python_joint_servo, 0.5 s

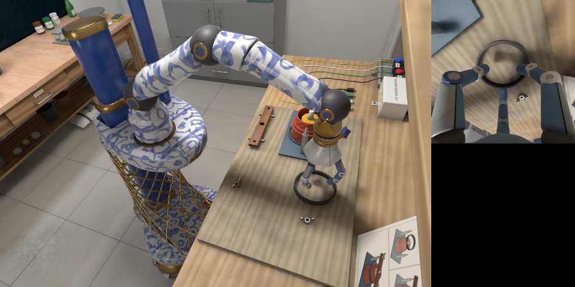R joints -22 49 -13 64 10 67 49, 630 151 916, 0 0 -100, 77 -64 0, 55, tips 0 -36 147, 31 18 147, -31 18 147. Torso joints 507. Base. Camera 814 -357 1572, -54 46 -70, 73 68 -12
arm.servo_j([-0.377, 0.862, -0.221, 1.122, 0.177, 1.173, 0.856])
arm.gripper.move(0.055)
arm.move_thumb(0.000, -0.036, 0.147)
arm.move_index(0.031, 0.018, 0.147)
arm.move_middle(-0.031, 0.018, 0.147)
torso.move(0.507)
base.move(0.000, 0.000, 0.000)

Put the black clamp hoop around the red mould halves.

arm.servo_j([-0.376, 0.863, -0.218, 1.128, 0.177, 1.165, 0.850])
arm.gripper.move(0.121)
arm.move_thumb(0.000, -0.071, 0.147)
arm.move_index(0.060, 0.035, 0.147)
arm.move_middle(-0.061, 0.035, 0.147)
